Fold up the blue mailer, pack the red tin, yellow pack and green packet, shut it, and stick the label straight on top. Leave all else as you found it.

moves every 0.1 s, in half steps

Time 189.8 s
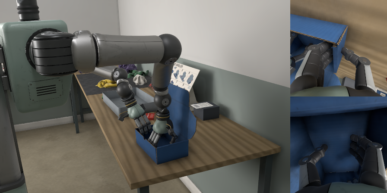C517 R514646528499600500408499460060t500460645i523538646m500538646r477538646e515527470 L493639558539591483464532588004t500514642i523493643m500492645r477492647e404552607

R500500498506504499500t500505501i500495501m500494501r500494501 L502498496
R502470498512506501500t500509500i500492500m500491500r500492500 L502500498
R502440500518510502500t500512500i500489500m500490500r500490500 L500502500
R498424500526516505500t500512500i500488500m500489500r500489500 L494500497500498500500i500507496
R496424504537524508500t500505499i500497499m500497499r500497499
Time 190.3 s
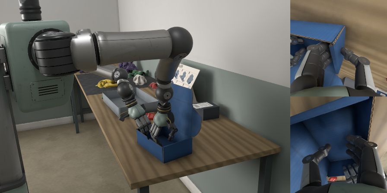C517 R514634529497599516405502470037t500471645i523526647m500526647r477526647e521521458 L493639559539590483463533587004t500513642i523490644m500491646r477492647e403552608

R495432507545532511500t500516495i500491498m500491498r500491498e533490389 Le502502498
R499442512544536517500t500502500i500498500m500498500r500498500
R502454516539536525500t500501500i500499500m500499500r500499500
R502470520532536534500t500507498i500496499m500496499r500496499 L500500500
R501482524527536541500t500499501i500500501m500499500r500499500
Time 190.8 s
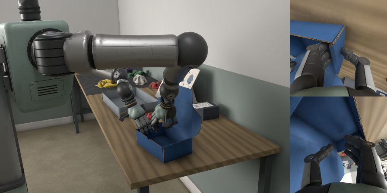C517 R514621534488585552401485502025t500479643i523521646m500521646r477521646e527524431 L493639558539590483463532587004t500513642i523490644m500491646r477492647e403552608

R499490526525534547500t500503500i500499500m500499500r500499500
R499494524523532547500t500509498i500495499m500495499r500495499
R499496524523532547500t500500501i500499500m500501501r500501501 Lt500481491i500509496m500511496
R499496526523532547500t500497502m500501501r500501501
R499496526523530547500t500494502m500502501r500502501e488554482
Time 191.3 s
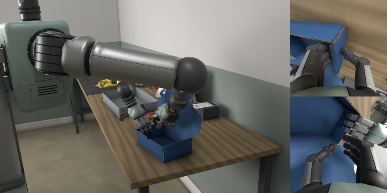C517 R514619542474563573422441523023t500480644i523520646m500521646r477521646e525539421 L493639559539590483463532587004t500513642i523490644m500491646r477492647e403552608

R497496526521530547500i500502501e484556482
R497496526521532547500e480564484
R495496526523532547500
R492496531523532547500
R489500539519530544500
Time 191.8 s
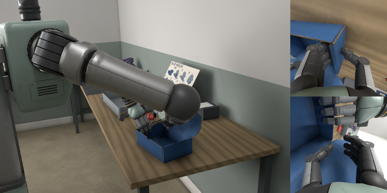C517 R513617551476535591464410525026t500477645i523521647m500521647r477521647e519556417 L493639559539590483463532587004t500513642i523490644m500491646r477492647e403552608

R482504552515520530500
R479508560509510513500 Lt500482491i500510495
R474508565504504504500
R475508560500502500500e493514560
R482504536
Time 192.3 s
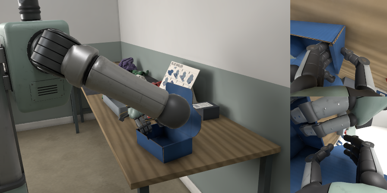C517 R508619567480528594475406523026t500477645i523521647m500521647r477521647e515566429 L493639559539590483463532587004t500513642i523490644m500491646r477492647e403552608

R495500509
hold
hold
hold
hold
R495508506500488500500 Lt500486494i500509496m500508497r500515493
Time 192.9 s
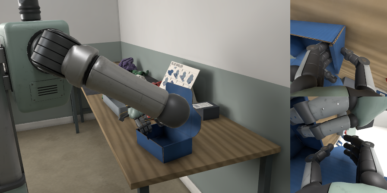C517 R508620567480528594475406523026t500477645i523521647m500521647r477521647e515566430 L493639559539590483463532587004t500513642i523490644m500491646r477492647e403552608

R495516511500478500500 L498502498t500488495i500507496m500507497r500514493
R497520508500482500500 Lt500490496i500506497m500506497r500513494
R498522500 Lt500492497m500505498r500512495
R499520494 Lt500493498i500505498r500511495
R499522492t500497501 Lt500493498m500504499
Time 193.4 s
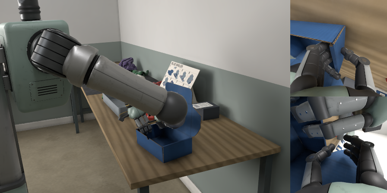C517 R507624569469528591472406519021t500482644i523521647m500521647r477521647e514566436 L493639559540590483463532587005t500513642i523490644m500491646r477492647e403552608

R497526494t500494502 Lt500494498
R497530492t500490503 Lr500510495
R495532491t500486504
R495536491t500482505
R495540489t500478506 Lt500495499
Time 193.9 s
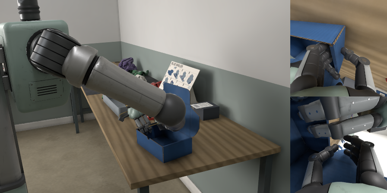C517 R508626569470527591472406518012t500492640i523521647m500521647r477521647e513568437 L493639559539590484463532587005t500513642i523489644m500491646r477492647e403552608

R495542487t500473506
R493542489t500468507
Rt500464508
Rt500459508
Rt500455508
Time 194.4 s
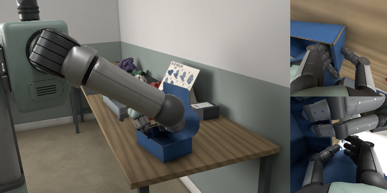C517 R508627569470527592471406518009t500495638i523521647m500521647r477521647e513569437 L493639559539590484463532587005t500514643i523489644m500491646r477492647e403552607

Rt500452508
R493540489t500451508
R495538489t500451508i500499500 Lt500492498i500507497m500505498r500511495
R495522491t500447506i500503500m500503500r500503500 Lt500484493i500511495m500509496r500516493
R497500494t500444503i500506500m500507500r500507500 Lt500482492i500512494m500511495r500517492
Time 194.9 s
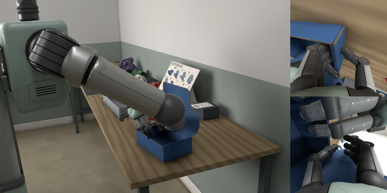C517 R508625568470527591471406518017t500487642i523521647m500521647r477521647e513568437 L493639559539590484463532587005t500513643i523490644m500491646r477492647e403552607

R499482492t500444500i500510500m500510500r500510500 Lt500481491i500514493m500512494r500519491
R506474483t500449496i500512500m500511500r500511500e514480480
R519476454t500456493i500512500m500512500r500512500e517474456 Lt500482492m500513495e504492500
R529480423t500463492i500512500m500512500r500512500e516474431 L500500502
R535482405t500469492i500511500m500511500r500511500e511472419 L511500513500502500500i500509495r500526487
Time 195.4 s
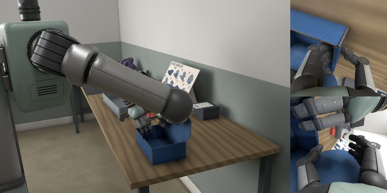C517 R510617561470528591472406520079t500440644i523536647m500537647r477537647e518561427 L494639559539590483464532587004t500513642i523493642m500491646r477489648e404551608

R529476405498500500500t500494498m500508500r500508500e509466419 L524500521500504500500
R528470399485498492500t500519504 L540500533500506500500i500510495r500523488
R523476388469496486500t500527505 L550500542500510500500t500481491r500520489
R523478384462496483500t500522503 L553500546498510500500
R522480380460496483500t500513501 L555500545498510500500
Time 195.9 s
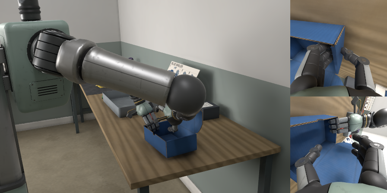C517 R518611532472547584464414536079t500447645i523544647m500544647r477544647e520545403 L504639567538590480470532590003t500513643i523490643m500492647r477493647e410550606

R522480380460498483500 L551500542500510500500
R520484381457500485500t500503500e490428445 L544500537500510500500
R516490381453508489500t500502500e492436461 L531500528
R512496383447516490500 L520500516500504498500i500513493r500519490
R507506390445524492500 L507500507
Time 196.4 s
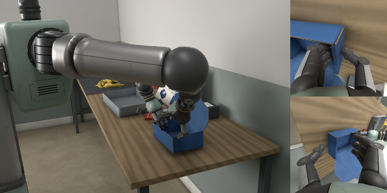C517 R523609499483580558459441569073t500453645i523544647m500544647r477544647e517527388 L515639576536590477477532592003t500513643i523490643m500492647r477493647e419548602

R504512398444530494500 L500500502500500500500
R503514404444532496500 L498500502
R503514406444532496500
R503516406444534496500e523476549 Le504502498
R502516414448532496500e524470553
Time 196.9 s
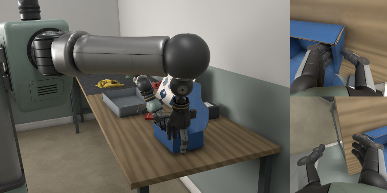C517 R525613471498599515483485597073t500454645i523544647m500544647r477544647e519521391 L515639576536591477477532592003t500513643i523490643m500492647r477493647e420548602

R502508446466520496500
R500502480
hold
hold
R498498500498500500500
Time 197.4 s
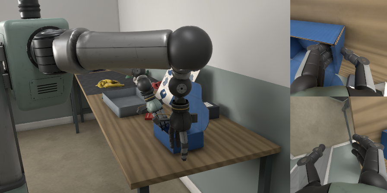C517 R525615464500600500491500600073t500454645i523544647m500544647r477544647e521518395 L516639576536591478477532592003t500513643i523491643m500492647r477493647e420547602

hold
R498498502 Lt500490496i500507497m500506497r500510495
Lt500501500i500501500m500501500r500501500
Li500499500m500499500r500499500
Lt500501500
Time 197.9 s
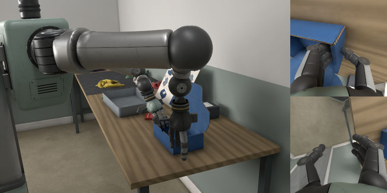C517 R525615464500600500491500600073t500454645i523544647m500544647r477544647e521518396 L516639576536591477477532592006t500514643i523489644m500490647r477491648e420547602

Lt500501500i500499499m500499499r500500499
Lt500501500r500500499
R498498500 Lt500505500i500495500m500495499r500496499
Lt500512502i500487502m500487500r500488499
Lt500518501i500484502m500484500r500482498
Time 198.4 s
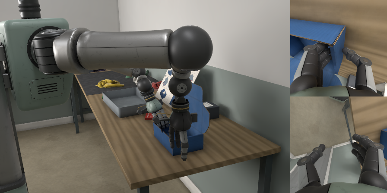C517 R526614464500600500491500600073t500454645i523544647m500544647r477544647e521518396 L515639576536590477477532592020t500521644i523481645m500483646r477484647e420547602

Lt500516501i500484502m500485500r500482499
Lt500515501i500486501m500487500r500485500
Lt500513501i500487501m500488500r500488501
Lt500513501i500487501m500488501r500489501
Lt500513500i500487500m500488500r500489500
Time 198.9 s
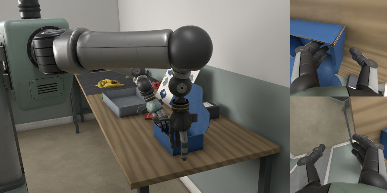C517 R526614464500600500491500600073t500454645i523544647m500544647r477544647e521518396 L515639576536590477477532592060t500541645i523461647m500463647r477463647e420547602

Lt500513500i500487500m500488500r500488500
Lt500513500i500487500m500488500r500488500
Lt500511500i500489500m500489500r500489500
Lt500507500i500494500
Lt500502500i500499500
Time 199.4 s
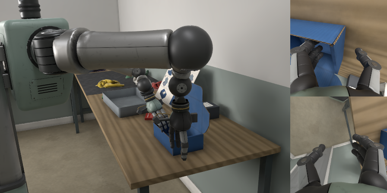C517 R526614464500600500491500600073t500454645i523544647m500544647r477544647e521518396 L515639576536590477477532592090t500555645i523446647m500448647r477448647e420547602

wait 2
Li500501500
L496484500
L494458501
L492438503
L490432503
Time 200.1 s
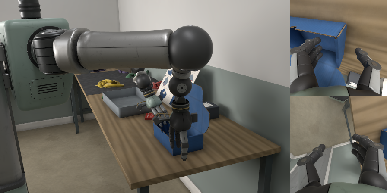C517 R526615464500600500491500600073t500454645i523544647m500544647r477544647e521518396 L515632577536590477477532592090t500555645i523447647m500447647r477447647e418544604

L478442516499488506500
L461460540499466512500
L447478558498452518500
L440492566498446520500
L442498568498444520500
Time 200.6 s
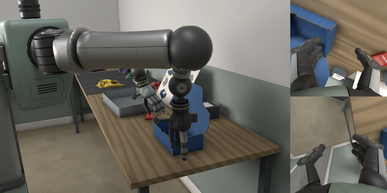C517 R525614464500600500491500600073t500454645i523544647m500544647r477544647e521518396 L504623588531594487445529579090t500555645i523447647m500447647r477447647e410539609

L440500568497444522500e485488508
L440500568499444522500e489486507
L442500568499444522500e496490504
L440502568499444522500e500490502
L442500568500444520500e502476504
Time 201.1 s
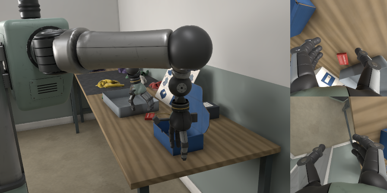C517 R526614464500600500491500600073t500454645i523544647m500544647r477544647e521518396 L488623608515599498409515538090t500555645i523447647m500447647r477447647e405536611

L440500568499442522500e508462503
L440498570497442522500e516458502
L455498555498456516500e514470498
L479498524501480508500e511488495
L494498503
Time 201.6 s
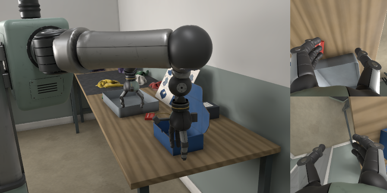C517 R526614464500600499491501600073t500454645i523544647m500544647r477544647e521518396 L475624623500600500400500497090t500555645i523447647m500447647r477447647e407528612

hold
hold
hold
hold
L496498498
L496496498
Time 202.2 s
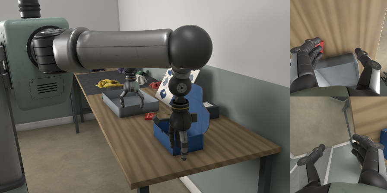C517 R525614464500600499491501600073t500454645i523544647m500544647r477544647e521518396 L475624622500600500400500497090t500555645i523447647m500447647r477447647e407528612

hold
hold
hold
B501504497
B506514487
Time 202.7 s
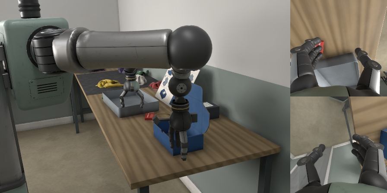C517 R525615464500600500492500600073t500454645i523544647m500544647r477544647e521518396 L476623623500600500400500498090t500555645i523447647m500447647r477447647e407528612

B513528474
B518541464
B521548459
B522549457
B519543462
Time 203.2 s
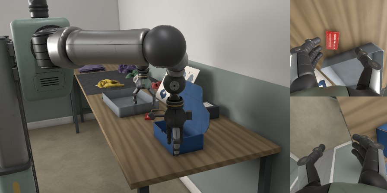C517 R521614472500600499506501600073t500454645i523544647m500544647r477544647e509518404 L495624636500600500401500512090t500555645i523447647m500447647r477447647e424528633

B514533469
B508519482
hold
hold
hold
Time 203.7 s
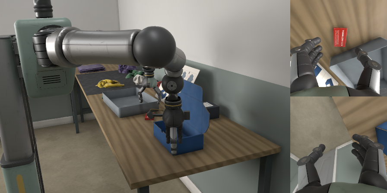C517 R520614472500600500511500599073t500454645i523544647m500544647r477544647e502518406 L502623637500600500401500517090t500555645i523447647m500447647r477447647e432528641

hold
hold
hold
hold
hold
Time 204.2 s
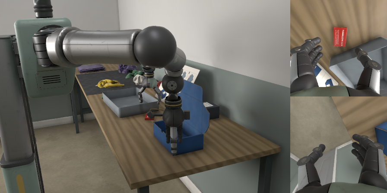C517 R520614473500600499511501599073t500454645i523544647m500544647r477544647e503518407 L502624638500600500401500516090t500555645i523447647m500447647r477447647e432528641

hold
hold
L492534501500496500500t500497500i500503500m500503500r500503500
L488570501500492500500t500493500i500506500m500506500r500506500
L490586501t500490500i500510500m500509500r500509500
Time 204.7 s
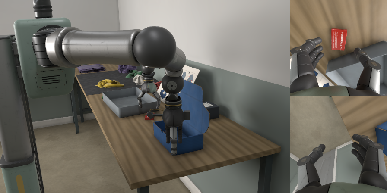C517 R520614473500600499511501599073t500454645i523544647m500544647r477544647e503518407 L500633638499600500401499513083t500552645i523450647m500451647r477451647e432532640

L496578500500498498500t500496500i500501500m500499500r500499500
L496568498t500494500i500503500m500503500r500503500
L498552498t500504500r500501500
L498528500t500501500i500505500m500504500r500504500
Lt500498500i500505500m500505500r500505500
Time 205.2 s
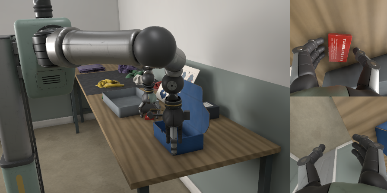C517 R520614473500600500511500599073t500454645i523544647m500544647r477544647e503518407 L500647638500600500401500513076t500549645i523455647m500455647r477455647e435540637

Lt500496499m500504500r500505500
Li500503500r500504500
Lt500496500
Lt500498500
Lt500494500i500504500m500504500r500504500
Lt500489499i500507499m500507499r500507499
Lt500486498i500508499m500508499r500508499
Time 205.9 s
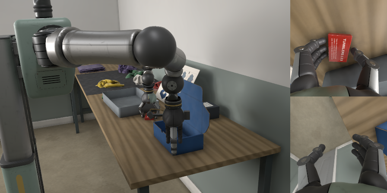C517 R520614473500600499511501599073t500454645i523544647m500544647r477544647e503518407 L500647638500600500401500513062t500541645i523461646m500461646r477461647e434540637

Lt500487498i500509499m500509499r500509499
Lt500488498i500509499m500509499r500509499
Lt500489499i500509500m500509500r500509500
L498498498
Lt500488498
Lr500507499
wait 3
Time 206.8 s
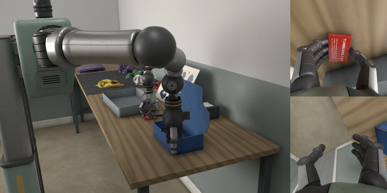C517 R520614473500600499511501599073t500454645i523544647m500544647r477544647e503518407 L500647638500600500401500513050t500535645i523467647m500467647r477467647e435540637

L498480500
L498446500
L498418498e496458514
L498408498e492452513
L502414486500504500500e499458508
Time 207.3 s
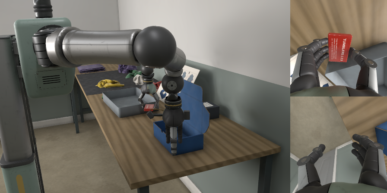C517 R520614473500600499511501599073t500454645i523544647m500544647r477544647e503518407 L500630638501600500401501513050t500535645i523467647m500467647r477467647e432532641

L512420465500514500500e518448498
L523438436500524502500e538440482
L533468409500534502500e560450469
L539490392500542502500e569474458
L541496386500544500500e568494453
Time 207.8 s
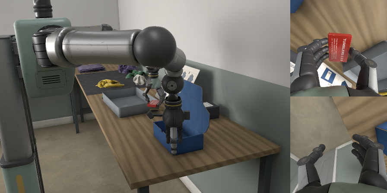C517 R520615473500600499511501599073t500454645i523544647m500544647r477544647e503518407 L509620616500600500409500541050t500535645i523467647m500467647r477467647e441520636

L541498386500544500500e569500446
L537498388500542500500e567502441
L537498390498542500500e564500437
L539498388498542500500e565502429
L541498392500540500500e564502421
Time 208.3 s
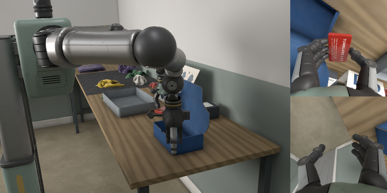C517 R520614473500600499511501599073t500454645i523544647m500544647r477544647e503518407 L520620585500600500432500574050t500535645i523467647m500467647r477467647e458520620

L541498388500536498500e560498414
L539498390500532498500
L539496390500530500500
L539498388500528500500
L539498390498528498500
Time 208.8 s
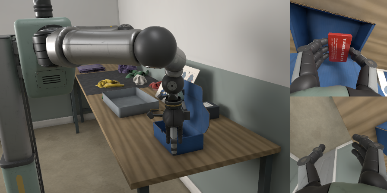C517 R520615472500600500511500599073t500454645i523544647m500544647r477544647e503518407 L531620555500600500457500590050t500535645i523467647m500467647r477467647e473520594

L533512405498524498500
L524538432500516500500
L512562463500510500500
L504576484
L498576500
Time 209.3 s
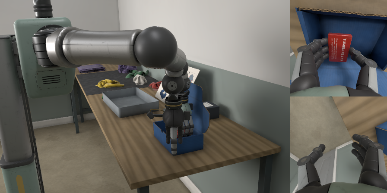C517 R520615472500600500511500599073t500454645i523544647m500544647r477544647e503518407 L537635541499600500468500595050t500535645i523467647m500467647r477467647e477530573

L496566504
L496550502
L496540502
L496524500
L496510502500500498500
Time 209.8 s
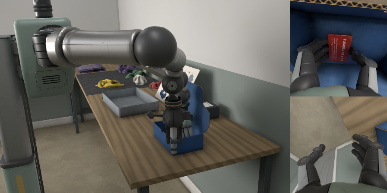C517 R520614472500600500511500599073t500454645i523544647m500544647r477544647e503518407 L537647541500600500468500595050t500535645i523467647m500467647r477467646e476540567

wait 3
Lt500494499i500503499m500503499r500503499
Lt500499500i500500501m500500501r500500501
Lt500501500i500499500m500499500r500499500
Li500499500m500499500r500499500
L496502504t500501500i500498500m500498500r500499500
